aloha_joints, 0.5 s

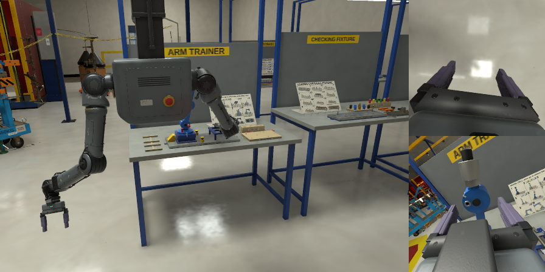R joints 13 30 6 117 -16 -38 54, 641 -357 1211, 100 1 0, 1 -96 -27, 94. L joints -17 4 43 74 4 -84 -54, 72 530 595, -42 -4 -91, 9 99 -8, 94. Torso joints 450. Base. Camera -1276 100 1456, 92 -24 -31, -26 -97 -2
[-0.303, 0.078, 0.748, 1.284, 0.074, -1.459, -0.942, 1.00, 0.232, 0.521, 0.100, 2.048, -0.286, -0.660, 0.938, 1.00, 0.450, 0.000, 0.000, 0.000]

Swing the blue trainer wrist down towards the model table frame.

[-0.304, 0.077, 0.749, 1.285, 0.073, -1.459, -0.942, 1.00, 0.340, 0.497, 0.035, 1.921, -0.257, -0.637, 0.888, 1.00, 0.450, 0.000, 0.000, 0.000]
